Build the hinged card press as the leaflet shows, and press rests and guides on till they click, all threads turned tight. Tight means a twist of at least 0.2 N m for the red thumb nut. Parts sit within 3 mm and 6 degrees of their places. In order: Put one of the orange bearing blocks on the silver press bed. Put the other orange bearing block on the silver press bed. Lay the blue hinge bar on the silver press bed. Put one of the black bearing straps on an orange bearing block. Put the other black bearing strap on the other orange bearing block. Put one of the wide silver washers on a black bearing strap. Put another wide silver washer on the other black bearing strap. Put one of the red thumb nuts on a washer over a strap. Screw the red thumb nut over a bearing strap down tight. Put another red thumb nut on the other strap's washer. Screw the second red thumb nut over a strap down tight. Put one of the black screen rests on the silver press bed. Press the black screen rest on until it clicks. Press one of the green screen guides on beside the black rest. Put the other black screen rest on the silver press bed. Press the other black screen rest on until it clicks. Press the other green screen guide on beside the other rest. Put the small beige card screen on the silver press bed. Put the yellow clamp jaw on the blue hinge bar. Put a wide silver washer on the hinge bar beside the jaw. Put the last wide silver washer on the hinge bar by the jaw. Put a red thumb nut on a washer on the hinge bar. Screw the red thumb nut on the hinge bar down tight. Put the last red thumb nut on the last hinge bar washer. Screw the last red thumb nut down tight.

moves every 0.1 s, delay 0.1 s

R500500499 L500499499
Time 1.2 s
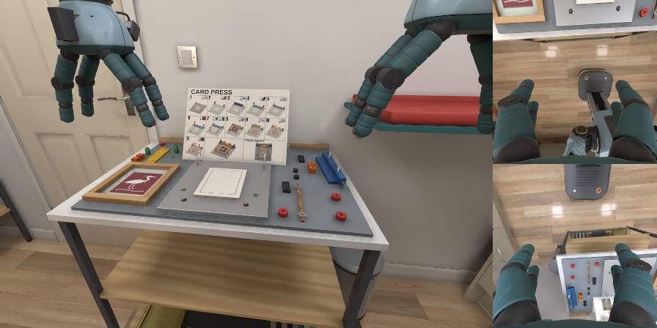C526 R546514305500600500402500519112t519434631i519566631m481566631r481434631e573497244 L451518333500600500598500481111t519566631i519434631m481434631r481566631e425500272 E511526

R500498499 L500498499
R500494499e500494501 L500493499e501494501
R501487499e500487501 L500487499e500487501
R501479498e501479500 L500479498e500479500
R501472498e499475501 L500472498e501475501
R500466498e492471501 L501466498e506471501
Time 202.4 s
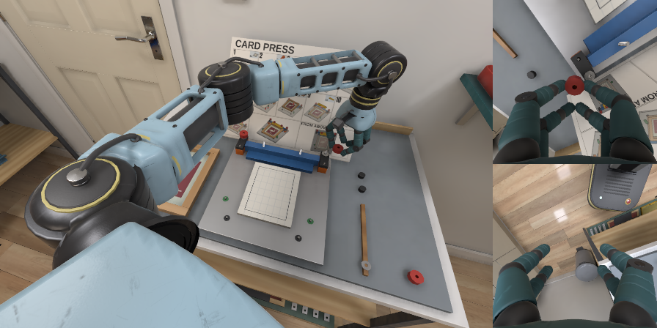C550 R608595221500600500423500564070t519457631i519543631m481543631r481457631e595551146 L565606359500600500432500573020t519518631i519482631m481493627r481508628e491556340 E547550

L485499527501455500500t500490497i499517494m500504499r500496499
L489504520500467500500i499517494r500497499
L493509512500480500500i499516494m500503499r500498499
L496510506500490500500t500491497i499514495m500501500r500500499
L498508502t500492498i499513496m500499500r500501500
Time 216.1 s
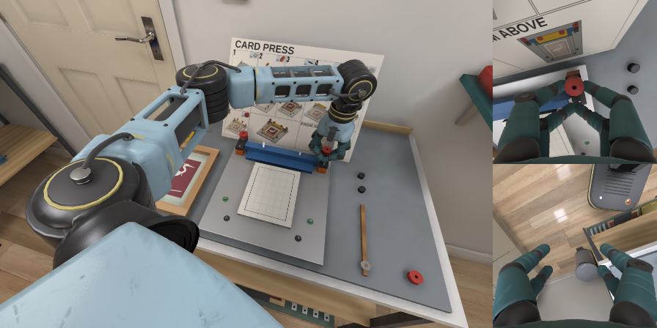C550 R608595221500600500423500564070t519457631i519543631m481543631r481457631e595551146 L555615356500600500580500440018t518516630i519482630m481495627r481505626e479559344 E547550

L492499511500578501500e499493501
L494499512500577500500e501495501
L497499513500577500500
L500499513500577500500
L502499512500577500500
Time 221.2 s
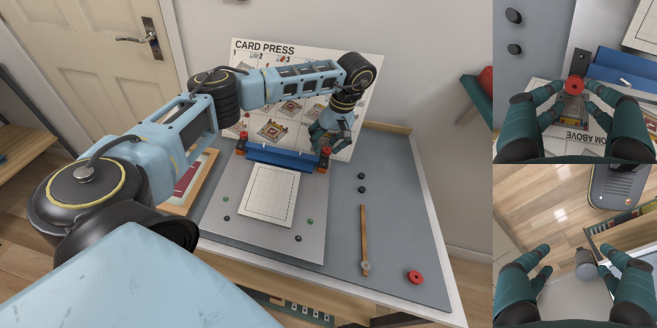C550 R608595221500600500423500564070t519457631i519543631m481543631r481457631e595551146 L558615365500600500400500505032t518524631i519476631m481476631r481524631e485561342 E547550

L500500499500508500500t500498500i500503500m500502500r500497500
L503500499500521500500t500491498i500514496m500514496r500486496
L505499498500535500500t500496500i500504500m500504500r500496500
L507499496500552499500t500497501i500498501m500503501r500497501
L508499494500564499500t500503501m500500502r500499502
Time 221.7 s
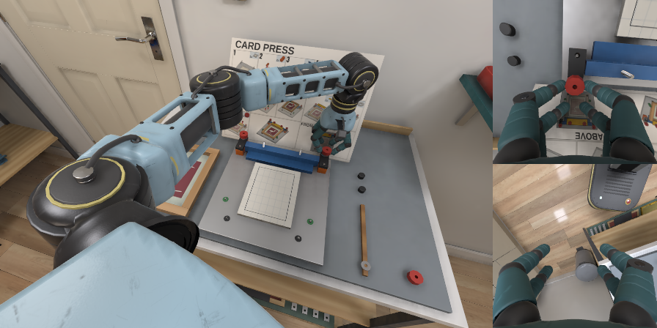C550 R608595221500600500423500564070t519457631i519543631m481543631r481457631e595551146 L560615364500600500407500536023t518519631i519480631m481484630r481516630e486561342 E547550

L508499492500572499500t500497499i500505499m500503500r500497499
L507500491500576500500t500488495i500520493m500516493r500484493
L505500489501577500500t500479491i500531485m500527485r500473485
L503499488501577500500t500478490i500533482m500526484r500473484
L500499487500577500500t500477490i500534482m500521487r500479487
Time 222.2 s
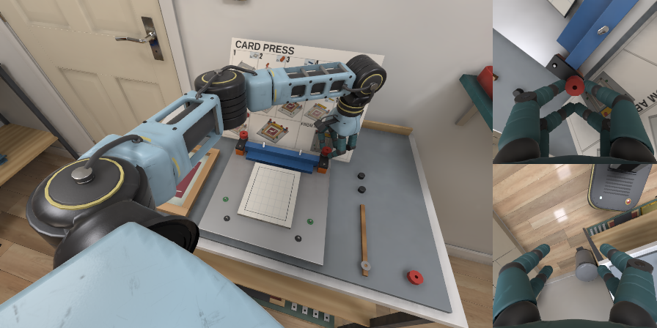C550 R608595221500600500423500564070t519457631i519543631m481543631r481457631e595551146 L562615361500600500470500595019t519518630i519482631m481494627r481505627e488560341 E547550

L497499487500577500500i500533482
L495499488500578500500t500478490
L492499489500578500500
L490499490500578500500
L488499493500577500500
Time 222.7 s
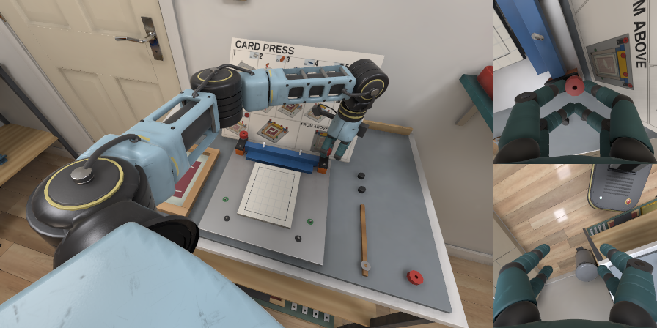C550 R608595221500600500423500564070t519457631i519543631m481543631r481457631e595551146 L561615357500600500576500566018t519517630i519482630m481495626r481505626e485560342 E547550

L487499495500577500500
L486499497500577500500
L486499500500577500500
L487499503500577500500
L487499505500577500500
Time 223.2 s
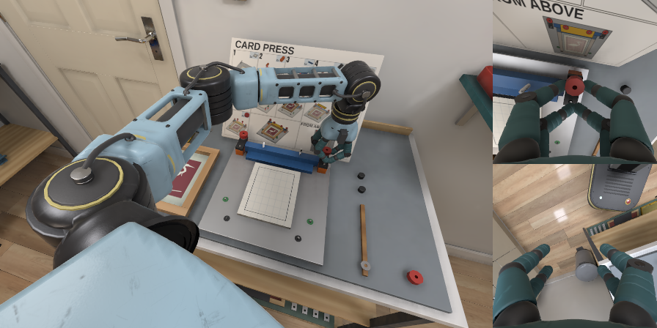C550 R608595221500600500423500564070t519457631i519543631m481543631r481457631e595551146 L556615356500600500595500467018t519517630i519482630m481495626r481505626e480559344 E547550

L489499507500578500500
L490499510500578500500e495494502
L493499511500578500500
L495499512501577500500
L498499512500577500500
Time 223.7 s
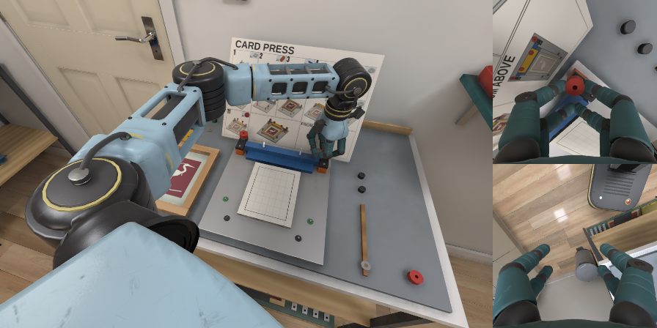C550 R608595221500600500423500564070t519457631i519543631m481543631r481457631e595551146 L553615359500600500518500402018t519517630i519482630m481495626r481505626e478557345 E547550

L500499512500577500500
L503499512500578500500
L505499511500578500500
L507499509500574499500
L505499506500554500500
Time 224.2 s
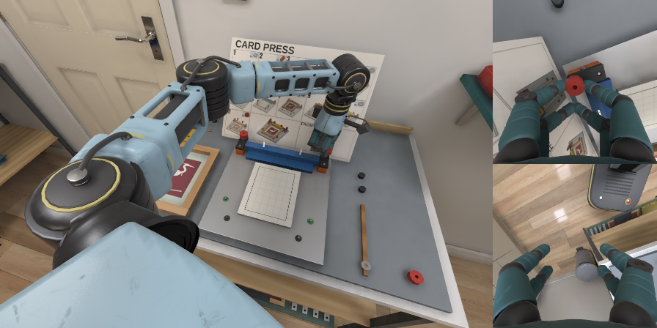C550 R608595221500600500423500564070t519457631i519543631m481543631r481457631e595551146 L554615363500600500431500428018t519517630i519482630m481495626r481505626e480557344 E547550

L503499503
L501499501500513500500
hold
L499499500
hold
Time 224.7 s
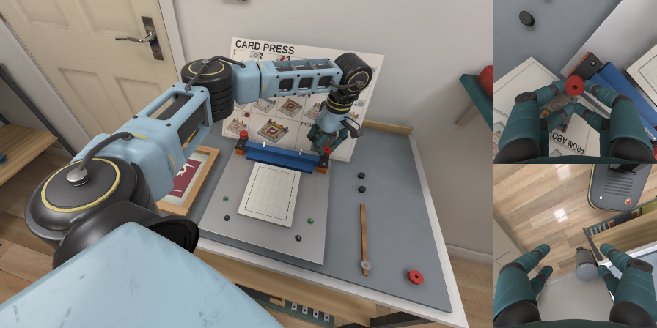C550 R608595221500600500423500564070t519457631i519543631m481543631r481457631e595551146 L556615364500600500409500458018t519517630i519482630m481495626r481505626e482557344 E547550

Lt500483493i501526487m500516491r500484491
L498499500500497500500t500494498i500509497m500506497r500495497
L498499499500492500500t500501500i500499500m500499500r500501500
L496499498500479500500t500503500i500497500m500497500r500503500
L494500496500464500500t500504500i500495500m500495500r500504500
L492500494500448500500t500506500i500495500m500489502r500512502
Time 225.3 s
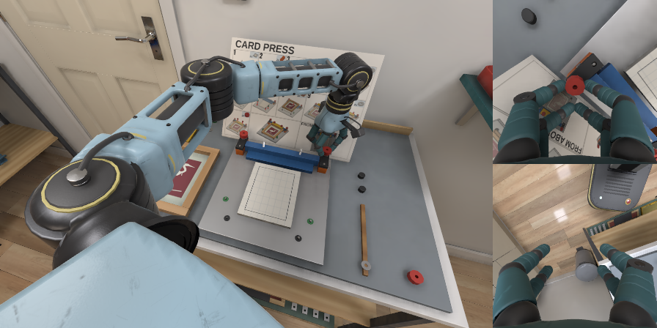C550 R608595221500600500423500564070t519457631i519543631m481543631r481457631e595551146 L556615364500600500413500451023t519520630i519480631m481492627r481507627e482557344 E547550

L492499491500436500500t499506500m500487503r500513503
L493499489500428500500t500501500i500499500m500489503r500512503
L495499488500424499500m500493502r500508502
L497499488500423499500m500496501
L500499488500423500500t500499501m500497501
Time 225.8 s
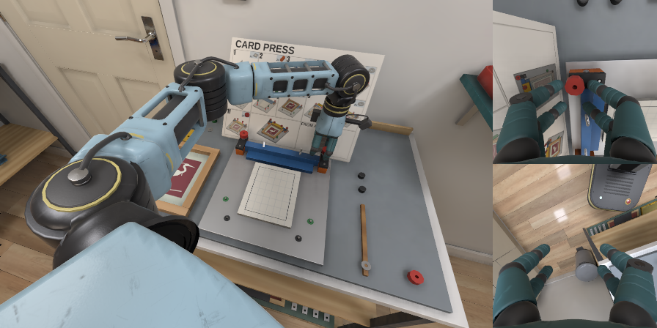C550 R608595221500600500423500564070t519457631i519543631m481543631r481457631e595551146 L553615361500600500477500403033t519525630i519476631m481479630r481521630e478557344 E547550

L503500488500423500500e503500499
L505500488500423500500e507498499
L507500490500422500500e508499498
L509499492500422500500r500501501
L510499495500422500500
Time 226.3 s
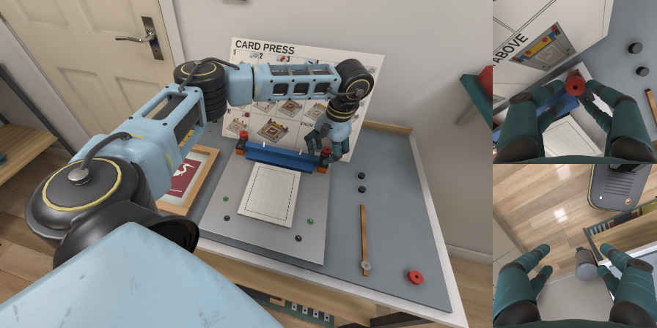C550 R608595221500600500423500564070t519457631i519543631m481543631r481457631e595551146 L555615357500600500573500432031t519524631i519476631m481476631r481523630e479558344 E547550

L511499497500423500500
L511500499500423500500
L511500502500423500500
L510500504500422500500
L509499507501422500500
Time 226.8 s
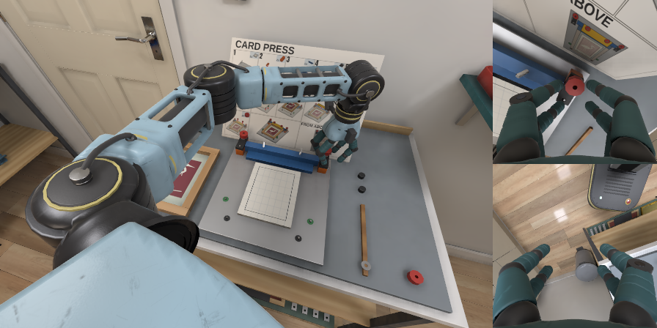C550 R608595221500600500423500564070t519457631i519543631m481543631r481457631e595551146 L559615356500600500596500529031t519524631i519476631m481476631r481524631e484559343 E547550

L507499509501422500500
L505499510501423499500
L503499511500423499500
L500499512500423499500
L497499512500423500500
